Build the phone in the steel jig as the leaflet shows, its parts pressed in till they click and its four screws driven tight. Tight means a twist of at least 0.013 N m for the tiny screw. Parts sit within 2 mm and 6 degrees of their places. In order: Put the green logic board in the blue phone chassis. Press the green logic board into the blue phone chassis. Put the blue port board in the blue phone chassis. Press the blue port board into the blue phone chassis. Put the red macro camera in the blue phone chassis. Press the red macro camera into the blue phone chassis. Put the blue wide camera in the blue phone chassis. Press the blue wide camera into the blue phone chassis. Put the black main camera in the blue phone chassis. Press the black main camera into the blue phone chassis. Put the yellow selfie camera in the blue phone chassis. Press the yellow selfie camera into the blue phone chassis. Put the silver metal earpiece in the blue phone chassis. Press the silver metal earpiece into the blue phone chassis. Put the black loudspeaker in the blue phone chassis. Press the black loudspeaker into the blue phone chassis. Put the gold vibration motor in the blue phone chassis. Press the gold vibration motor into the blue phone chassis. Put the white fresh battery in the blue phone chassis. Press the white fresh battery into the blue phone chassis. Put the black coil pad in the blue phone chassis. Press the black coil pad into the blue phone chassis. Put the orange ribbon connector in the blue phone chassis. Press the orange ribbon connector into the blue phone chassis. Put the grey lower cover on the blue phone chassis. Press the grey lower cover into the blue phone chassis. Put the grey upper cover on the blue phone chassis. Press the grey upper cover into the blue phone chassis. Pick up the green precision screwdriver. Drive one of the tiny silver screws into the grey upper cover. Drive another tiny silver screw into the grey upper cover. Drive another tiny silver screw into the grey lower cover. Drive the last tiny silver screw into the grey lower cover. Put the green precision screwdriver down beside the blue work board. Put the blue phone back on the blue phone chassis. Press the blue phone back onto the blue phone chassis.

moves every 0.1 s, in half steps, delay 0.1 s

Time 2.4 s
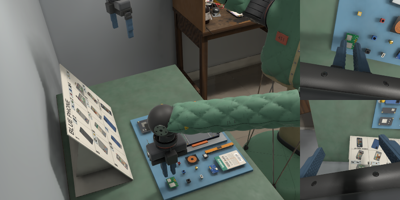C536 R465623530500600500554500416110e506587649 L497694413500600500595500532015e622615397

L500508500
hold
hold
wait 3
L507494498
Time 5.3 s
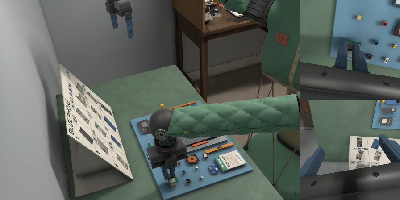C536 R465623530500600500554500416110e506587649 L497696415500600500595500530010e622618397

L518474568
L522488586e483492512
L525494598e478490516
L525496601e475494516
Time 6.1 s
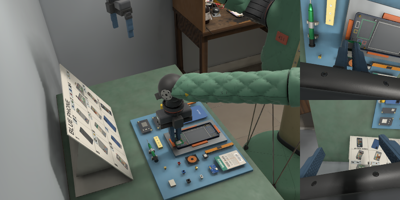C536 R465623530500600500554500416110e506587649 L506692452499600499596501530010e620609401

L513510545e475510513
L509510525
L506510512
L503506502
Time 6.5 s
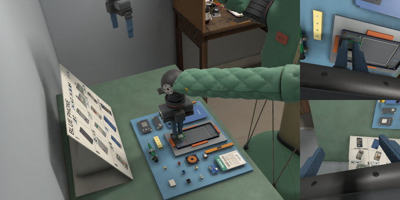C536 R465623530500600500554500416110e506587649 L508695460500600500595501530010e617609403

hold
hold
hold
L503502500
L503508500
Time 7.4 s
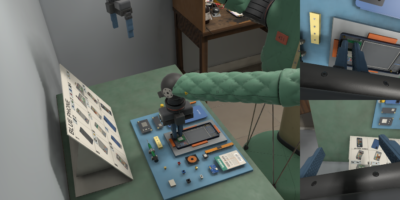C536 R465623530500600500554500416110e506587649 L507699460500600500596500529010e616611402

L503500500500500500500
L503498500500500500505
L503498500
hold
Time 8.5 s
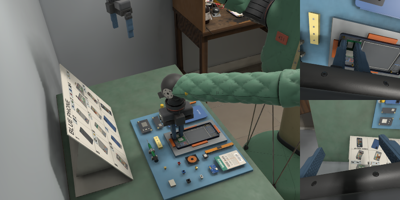C536 R465623530500600500554500416110e506587649 L508698460500600500596500529015e616611402

L515496491500498500500
L507496495
hold
L503498500500500500485
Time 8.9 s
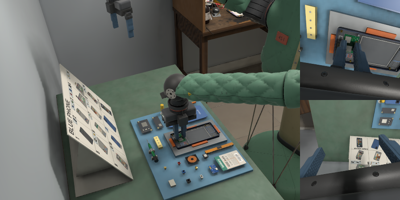C536 R465623530500600500554500416110e506587649 L510698459500600500596500530015e618611401

hold
hold
hold
L503498500
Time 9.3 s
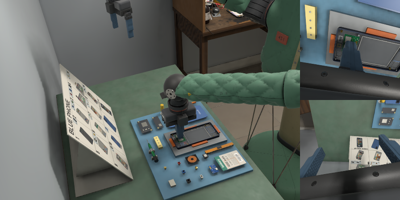C536 R465623530500600500554500416110e506587649 L510698459500600500596500530000e618611401

L503504500
L503510500
L503512500e485512506
L503516500
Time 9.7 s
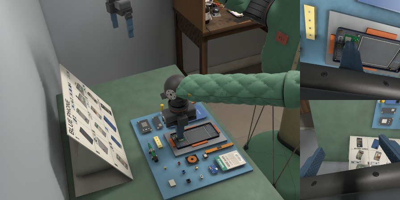C536 R465623530500600500554500416110e506587649 L510699459500600500596500530000e618612401

hold
L502516501
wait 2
L503510500
L503502500
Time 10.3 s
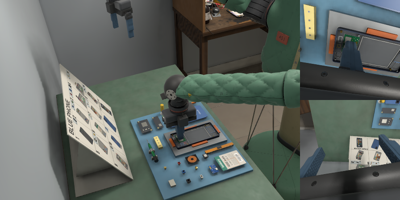C536 R465623530500600500554500416110e506587649 L510699459500600499595500530000e618611401

L503488500
L504472498
L510464490500492500500
L519468479500482500510e511490496
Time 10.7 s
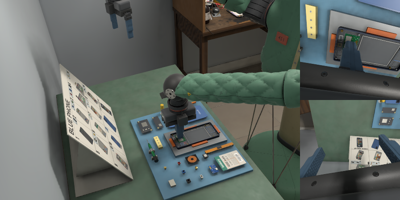C536 R464624530500600500554500416110e506587649 L510697458500600500596500530000e619611401

L526474467502468501506e520490490
L531480458502456501508e528492487
L536488447500446500500
L540492442500440500503
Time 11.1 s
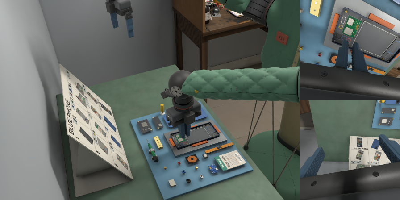C536 R465623530500600500554500416110e506587649 L515692452500600500586500551006e626606398

L542494437500436500500e544498479
L545496436500436500504e541494484
L545496439498436499500
L543498439498436499503
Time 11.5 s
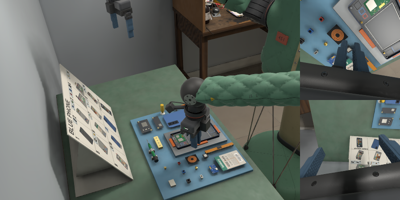C536 R465623530500600500554500416110e506587649 L523691439500600500554500584012e638604393

L538502446500436500500e531506486
L533502455500436500500e525500491
L529504459500438500500e518502494
L525506469500444500500e512506494
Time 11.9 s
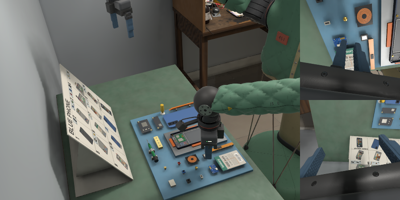C536 R465623530500600500554500416110e506587649 L531691427500600500507500600015e648603390

L519510476500456500500e502506497
L511510486500470500500
L506510492500482500500
L504508498500492500500
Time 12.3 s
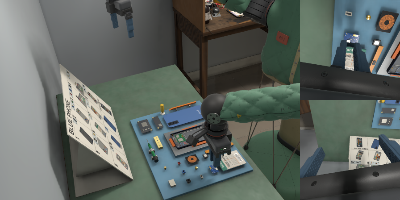C536 R465623530500600500554500416110e506587649 L535694421500600500474500596015e652603388

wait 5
L502498501
hold
hold
hold
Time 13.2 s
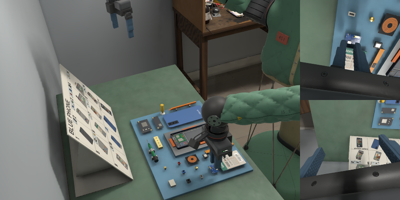C536 R465623530500600500554500416110e506587649 L535695421500600500470500595015e652603388

L502506501
L500514500
L500520500
L502520501
L502514501
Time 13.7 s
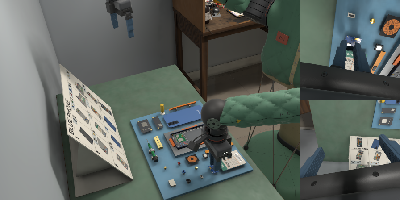C536 R465623530500600500554500416110e506587649 L534698421500600500470500595015e651605388

L503508500
L503502500
L502500501
L502498501500500500485
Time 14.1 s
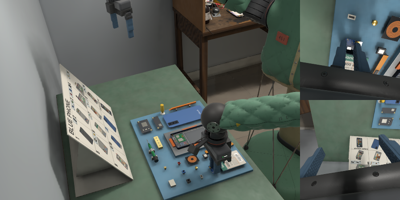C536 R465623530500600500554500416110e506587649 L534701421500600500470500595015e651606388

hold
hold
hold
hold
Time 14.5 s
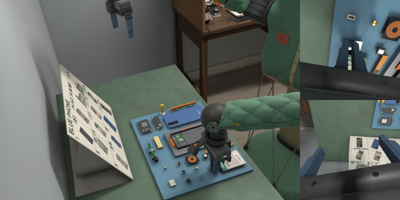C536 R465623530500600500554500416110e506587649 L534701421500600500470500595008e651606388

hold
L503486500
L503474502e491492505
L505466514
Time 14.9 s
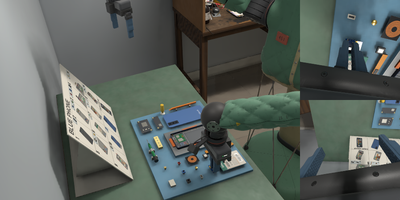C536 R465623530500600500554500416110e506587649 L534700421500600500470500595008e651606388

L505464527
L505468545
L507476566e475486513
L510486584e466484517
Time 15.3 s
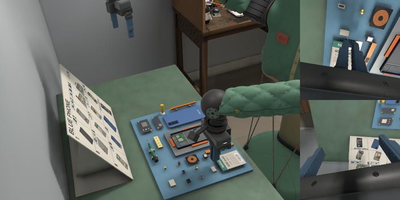C536 R465623530500600500554500416110e506587649 L535693428500600500470500595008e651602389

L512492595e461486518
L513494597e457490519
L512496595e454492520
L512500585e455496518
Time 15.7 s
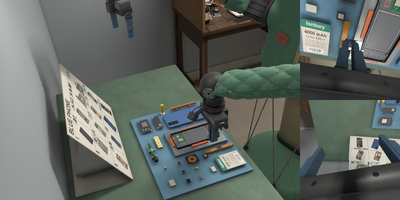C536 R465623530500600500554500416110e506587649 L538692449500600500470500595008e645597393

L511504570e458498518
L510508556
L508510542
L506510522
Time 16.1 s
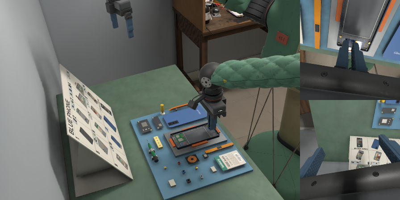C536 R465623530500600500554500416110e506587649 L539693464500600500470500595008e638594397

L504510508
hold
hold
hold
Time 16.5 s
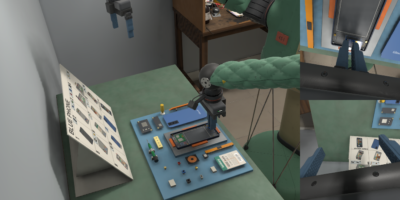C536 R465623530500600500554500416110e506587649 L539696466501600500470500595008e636595397

L502502501
L503508502499502502500
L504512501
L504510498
L504508498
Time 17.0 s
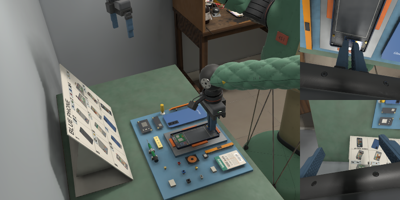C536 R465623530500600500554500416110e506587649 L539697466500600500471500596008e636596397

L503504500
L503502500
L502500501500500500510
L502498501500500500505
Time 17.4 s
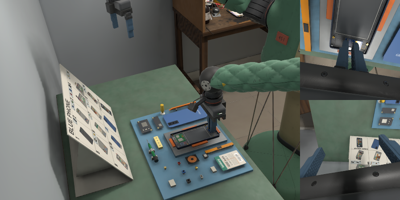C536 R465623530500600500554500416110e506587649 L540699466500600500471500596008e635597397

L503498500
hold
hold
hold
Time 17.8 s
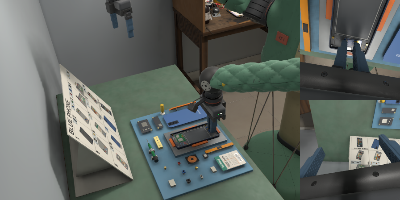C536 R465623530500600500554500416110e506587649 L540699466500600500471501596013e635597397

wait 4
L504502498
L504508498
L504512498e486510502
L503518500
hold
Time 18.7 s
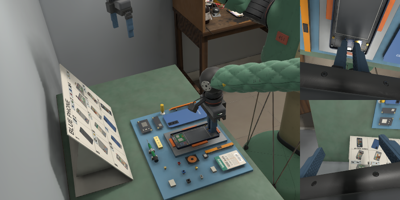C536 R465623530500600500554500416110e506587649 L540699466500600500471500596013e635597397

hold
R501498498
hold
hold
